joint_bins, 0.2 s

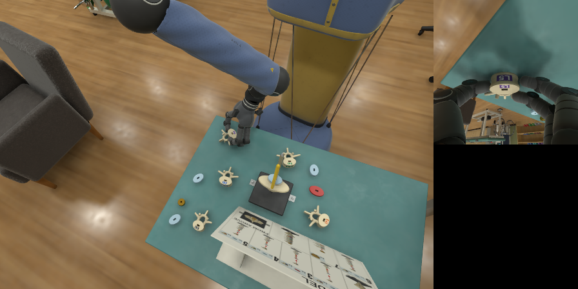R joints 91 0 -143 125 -73 -40 165, 529 -114 14, 42 -25 -87, 57 82 4, 45, tips 0 -39 163, 15 35 163, -15 23 159. Torso joints 752. Base. Camera 927 216 871, -34 -36 -87, -57 81 -11

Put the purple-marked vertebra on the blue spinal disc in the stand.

128 128 128 128 128 128 128 44 128 134 126 128 122 127 128 124 126 128 128 128 128
